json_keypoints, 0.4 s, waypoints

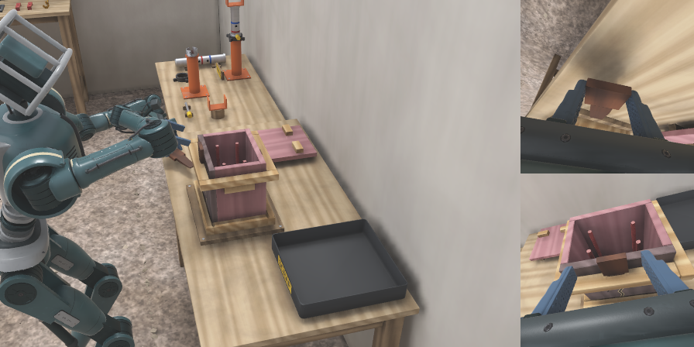R 478 69 332, 88 -4 -47, -6 -100 -2, 85. L 508 434 56, 22 -48 -85, 93 35 4, 53. Base. Camera 149 -1497 1241, 29 78 -56, 93 -36 0
{"right": {"points": [371.8, 73.8, 387.9, 480.8, 120.9, 332.5, 474.6, 16.1, 330.7]}, "left": {"points": [481.1, 491.1, 158.0, 541.5, 446.7, 57.5, 473.6, 421.0, 54.4]}, "base": [0.0, 0.0, 0.000]}

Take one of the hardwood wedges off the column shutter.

{"right": {"points": [375.5, 79.4, 361.9, 487.7, 118.7, 307.1, 475.1, 14.4, 307.0]}, "left": {"points": [478.6, 495.7, 137.0, 532.9, 448.2, 36.1, 475.2, 423.0, 36.6]}, "base": [-0.3, -0.6, 0.000]}
